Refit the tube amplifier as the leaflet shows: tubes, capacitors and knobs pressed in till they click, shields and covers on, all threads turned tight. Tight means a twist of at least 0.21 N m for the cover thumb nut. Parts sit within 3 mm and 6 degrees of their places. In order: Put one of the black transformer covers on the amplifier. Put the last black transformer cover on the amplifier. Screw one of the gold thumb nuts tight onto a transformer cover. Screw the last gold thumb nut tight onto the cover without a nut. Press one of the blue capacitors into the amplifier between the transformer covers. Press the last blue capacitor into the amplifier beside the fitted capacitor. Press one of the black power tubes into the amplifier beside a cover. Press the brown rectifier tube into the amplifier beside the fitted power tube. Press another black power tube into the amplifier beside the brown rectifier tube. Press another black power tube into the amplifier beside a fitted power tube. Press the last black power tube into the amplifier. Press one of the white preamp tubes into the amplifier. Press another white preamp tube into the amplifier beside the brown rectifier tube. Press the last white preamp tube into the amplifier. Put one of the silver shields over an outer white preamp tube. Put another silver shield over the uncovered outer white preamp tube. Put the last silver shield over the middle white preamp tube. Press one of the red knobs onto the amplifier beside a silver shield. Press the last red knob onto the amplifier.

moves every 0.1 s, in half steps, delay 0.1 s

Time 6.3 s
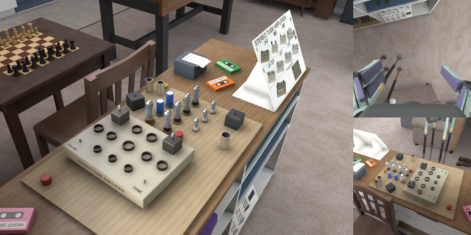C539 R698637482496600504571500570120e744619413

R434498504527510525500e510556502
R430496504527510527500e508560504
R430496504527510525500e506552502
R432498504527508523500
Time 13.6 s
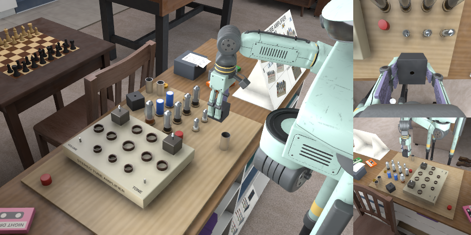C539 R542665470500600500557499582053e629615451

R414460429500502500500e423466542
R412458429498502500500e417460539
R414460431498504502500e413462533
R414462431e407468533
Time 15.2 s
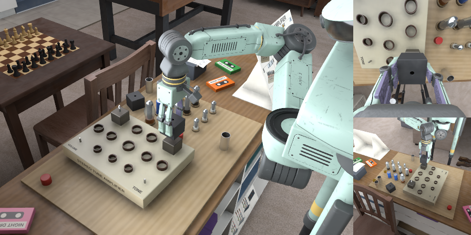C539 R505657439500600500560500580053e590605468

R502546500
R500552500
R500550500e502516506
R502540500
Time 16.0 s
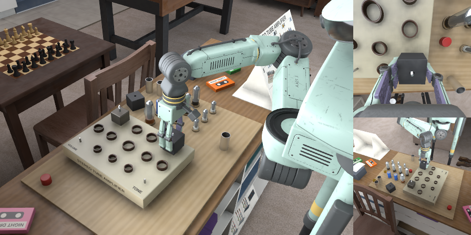C539 R505672439500600500560500580053e590611470

R500512500
R500506500
hold
hold
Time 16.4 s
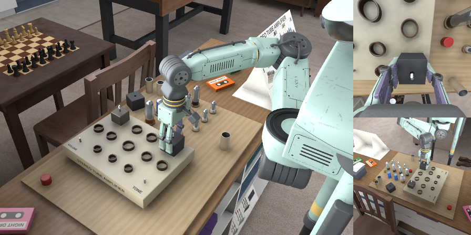C539 R505674439500600500560500580053e590612471

R500502500500498500510
hold
R500502500500500500500
hold
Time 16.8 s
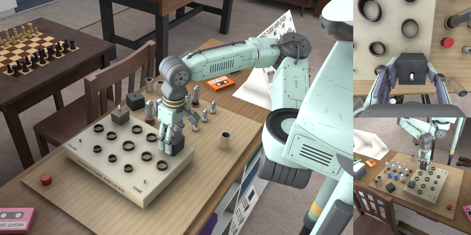C539 R505674439500600500559500581063e590613471

hold
hold
R500472500
R500444500
R498412504e502462486
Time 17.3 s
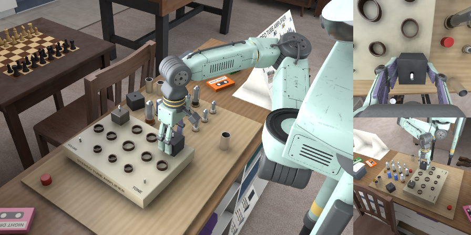C539 R506674439500600500560500580063e590612470

R494402512500502500500e500456484
R479418541500506500500e490466488
R464448571500510500500e478486499
R455486593500512498500e468502507
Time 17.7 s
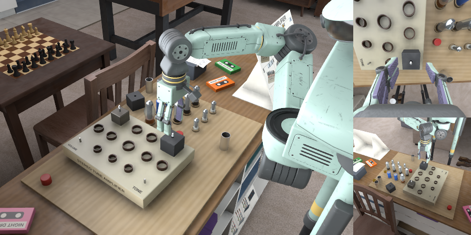C539 R505657441500600500560500580063e590605468

R449514602500514498500e464508511
R449528604500516500500
R449530606502516502500
R449530606502514502500
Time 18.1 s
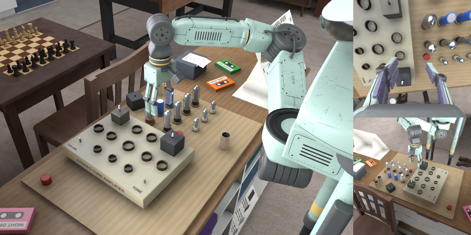C539 R494655462501600499568500573063e583606470

R447532606502514500500e446520512
R447532606502516500500e444516508
R447530608504516500500
R449530608504514502500
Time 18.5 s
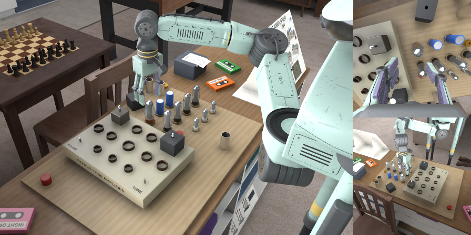C539 R485660480501600498575500567063e572611472

R449532604502514502500
R449536602502514502500e422528498
R455540591504514500500e422524492
R470544561
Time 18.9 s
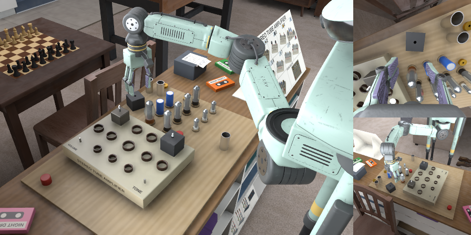C539 R474666502500600498581501558063e556617473

R485546530504504502500
R496530510
R500514504
hold
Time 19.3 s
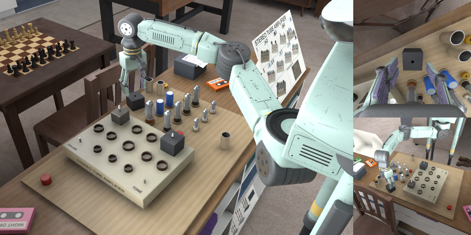C539 R469675512500600499584500554063e549622472

hold
R500524500
R500548498
R500562498
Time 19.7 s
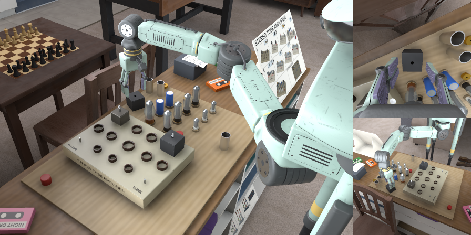C539 R469677512500600500584500554063e550623473

R500556500500500500480e500522506
R500536500
R500514500500500500500
hold
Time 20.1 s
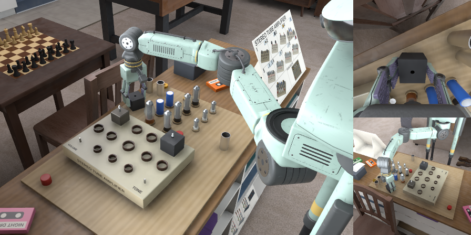C539 R469687512500600500584500554056e551627474

hold
R500478498
R498452496
R495422482500496500500
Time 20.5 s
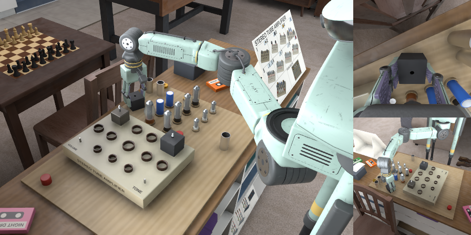C539 R469687512500600500584500554053e551627474

R493410466500490500500e500450490
R488412442500484500500
R484422426500482498500
R481432415498478498500
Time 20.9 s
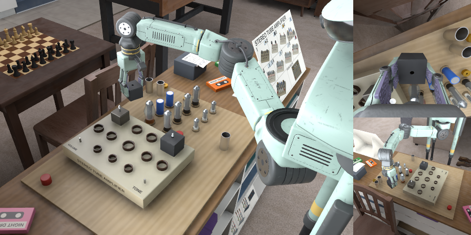C539 R467670506500600500581500559053e551618472

R479434411498476500500e496462488
R481434409498476500500e496460486
R481438411500478500500
R481460415498478500500
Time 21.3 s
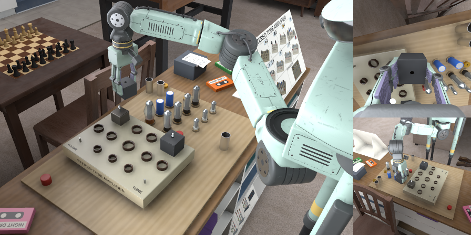C539 R464656488500600500570500571053e551610470

R482486423498480500500
R488516448498486498500
R495534476e500508502
R500528496e504504502
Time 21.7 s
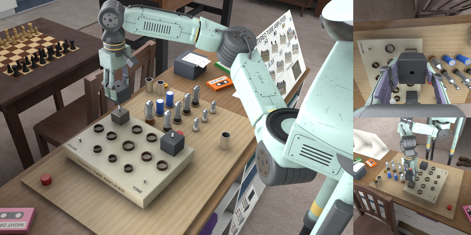C539 R460652473500600500560500580053e549609469

Re504502502
hold
hold
R498506500
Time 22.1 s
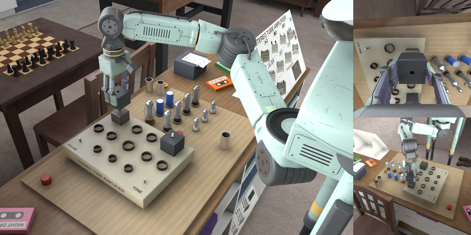C539 R460656472500600500560500580053e549609469

R498516500
R500532500
R500546502
R500554502500498502500
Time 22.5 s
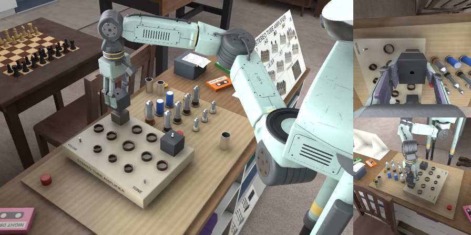C539 R460658472501600500560500580053e549611470

R500554500e506522508
R500540500
R500526500
R500520500
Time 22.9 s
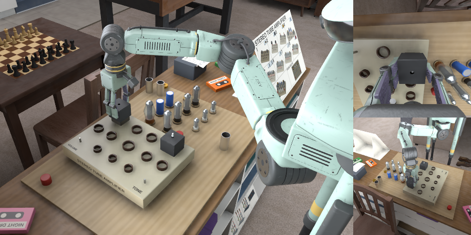C539 R460669472500600500559500581053e550616471

R502520500
R502516500
R500512500
hold
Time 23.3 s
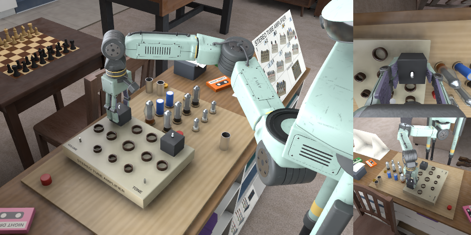C539 R460673472500600500559500581053e551618472

hold
R500502500500500500510
hold
hold
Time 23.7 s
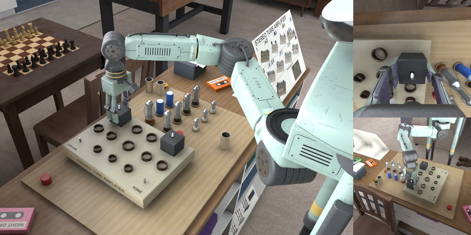C539 R460674472500600500559500581054e551618472

hold
hold
hold
R500474500
R500444500
